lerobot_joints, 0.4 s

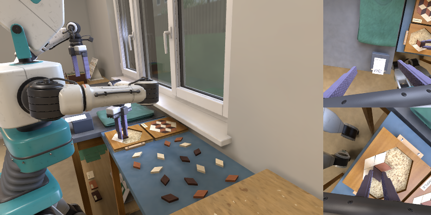R joints 83 12 -94 95 -98 85 -19, 410 9 32, 0 0 -100, 98 22 0, 28. L joints 126 63 -96 100 -68 113 -140, 399 347 316, 0 0 -100, 0 -100 0, 128. Torso joints 334. Base. Camera -97 -848 505, 64 69 -33, 72 -69 -6
{"right_j1.pos": 82.6, "right_j2.pos": 11.8, "right_j3.pos": -93.7, "right_j4.pos": 94.7, "right_j5.pos": -97.9, "right_j6.pos": 85.5, "right_j7.pos": -19.3, "right_grip.pos": 22, "left_j1.pos": 126.4, "left_j2.pos": 63.1, "left_j3.pos": -96.0, "left_j4.pos": 99.5, "left_j5.pos": -68.4, "left_j6.pos": 113.1, "left_j7.pos": -140.0, "left_grip.pos": 100, "t1.pos": 334.1, "forward.pos": 0.0, "left.pos": 0.0, "turn_left.pos": 0.0}

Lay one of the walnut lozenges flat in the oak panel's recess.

{"right_j1.pos": 82.4, "right_j2.pos": 12.1, "right_j3.pos": -93.7, "right_j4.pos": 94.4, "right_j5.pos": -97.8, "right_j6.pos": 85.3, "right_j7.pos": -19.9, "right_grip.pos": 31, "left_j1.pos": 126.4, "left_j2.pos": 63.1, "left_j3.pos": -96.0, "left_j4.pos": 99.5, "left_j5.pos": -68.4, "left_j6.pos": 113.1, "left_j7.pos": -140.0, "left_grip.pos": 100, "t1.pos": 334.1, "forward.pos": 0.0, "left.pos": 0.0, "turn_left.pos": 0.0}
